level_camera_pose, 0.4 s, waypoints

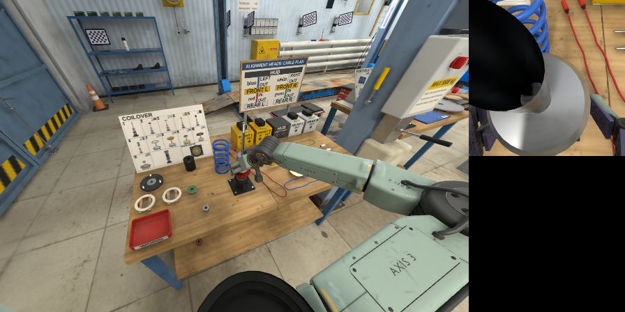R 32 503 498, -29 82 50, 91 7 41, 91. Base. Head 17 41. Camera 624, 0 66 76, 100 0 0
R508626375471582550591507541091 B500500500 E500500

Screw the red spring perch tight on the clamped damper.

R508626375465582546586508551066 E499500
